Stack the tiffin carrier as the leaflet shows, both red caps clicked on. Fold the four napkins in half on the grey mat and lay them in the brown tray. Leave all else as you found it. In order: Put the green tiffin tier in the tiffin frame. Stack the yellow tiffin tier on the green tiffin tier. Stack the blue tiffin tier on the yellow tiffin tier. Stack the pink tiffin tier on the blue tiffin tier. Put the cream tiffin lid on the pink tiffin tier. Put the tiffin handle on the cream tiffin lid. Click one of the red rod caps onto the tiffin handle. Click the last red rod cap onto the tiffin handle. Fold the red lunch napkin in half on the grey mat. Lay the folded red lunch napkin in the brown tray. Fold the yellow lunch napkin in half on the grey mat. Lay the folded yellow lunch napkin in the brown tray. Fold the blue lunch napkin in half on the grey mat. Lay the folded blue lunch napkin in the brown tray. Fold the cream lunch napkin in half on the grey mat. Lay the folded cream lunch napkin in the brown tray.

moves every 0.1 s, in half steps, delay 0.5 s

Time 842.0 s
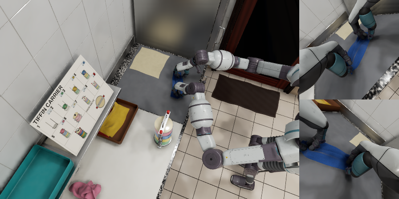C559 R563873527499600501402499519014t521540653i530575654m506575654e697853536 L558876485500600501575501434002t522451651i530429653m506427653e596844356

hold
R500506500i500498500 Lt500503501
hold
Ri500498499 Lt500502501i500499500
Rm500500499
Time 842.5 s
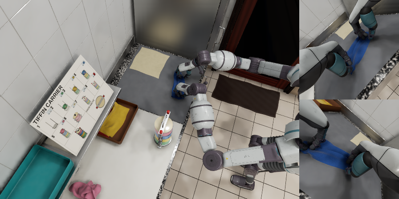C559 R566873526499600501402499519015t521540653i530576655m506575655e700854537 L560876484500600501575501434003t522452651i529429654m506428653e597845354

Lt500501501m500499501
hold
R503504499m500501500 L501504498t500501500
R510504497i500501500 L505504498m500500501
R515504493 L508504494
R518504492 L511504493
R518504492 L513504492
